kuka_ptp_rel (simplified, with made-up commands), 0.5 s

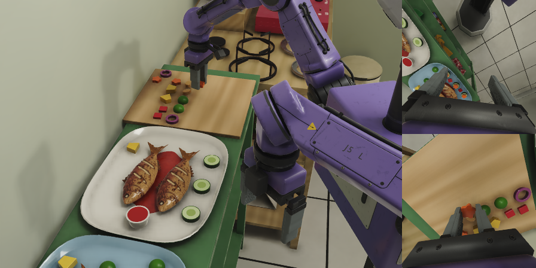R joints 158 22 -52 97 23 -62 2, 335 -618 77, 0 0 -100, 70 72 0, 31. L joints 155 41 62 111 -4 -114 119, 370 139 266, 0 1 -100, -37 93 0, 94. Torso joints 770. Base. Camera 589 638 844, -16 -78 -61, -98 21 0

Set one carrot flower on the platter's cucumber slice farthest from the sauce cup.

R: PTP_REL {A1 3.55, A2 -16.65, A3 8.73, A4 19.26, A5 5.29, A6 7.33, A7 11.41}
R: GRIP(30.2)
